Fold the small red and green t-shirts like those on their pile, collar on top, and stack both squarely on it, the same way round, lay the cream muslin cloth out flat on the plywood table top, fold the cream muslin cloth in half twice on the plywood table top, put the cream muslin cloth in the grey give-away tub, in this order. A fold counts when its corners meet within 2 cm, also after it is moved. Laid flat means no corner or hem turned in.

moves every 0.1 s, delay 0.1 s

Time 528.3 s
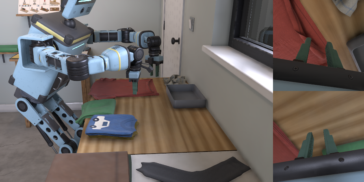C522 R497634579501600507487507401024e436584528 L528636656504600495571494430034e484582724

R477500512499497501500 L487501501503514502500
R476500511499497501500 L487501501503515502500
R476500511499497500500 L487501501503515502500
R475500511499497500503 L486502501502514502505
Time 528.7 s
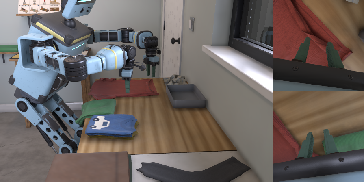C522 R485633585500600505492505400024e434585525 L521637657500600499551499414042e484581724

R475501511499497500500 L485503500501514503500
R475501511499497500500e496497496 L485504500499515504500
R475501510499497500500 L484506500498515504500
R475501510499497500500 L483509500499514504505
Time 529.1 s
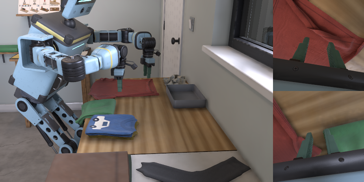C522 R476634589501600503496503400027e432584524 L515639657496600499534500406042e484583726

R475502509499497501500 L484511500499514505500
R476502508499498501500 L486512500499514505500
R477503508499498500500 L490513501498514505500
R478503508499497500500 L493514500498513504500
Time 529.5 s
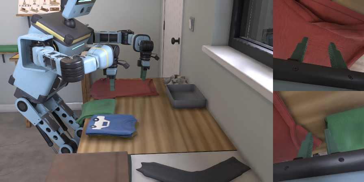C522 R465635593500600502500502400027e431585523 L509644657488599499513500401047e483586727

R479502507 L497516500499508503500
R480502506500498500503 L501517500500503501503
R481503505499498500500 L504516500
R482503505499498500500 L505514500
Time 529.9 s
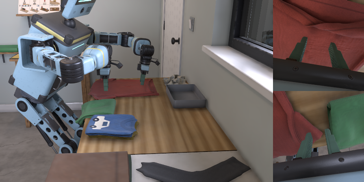C522 R456636596500600501503501400030e431585523 L509651657486599499506500400050e483590726

R483503505499498500500 L507508500e501500496
R485502504 L510503500500500499500
R491501503500499501500e501497500 L512500500
L514500501500500499500
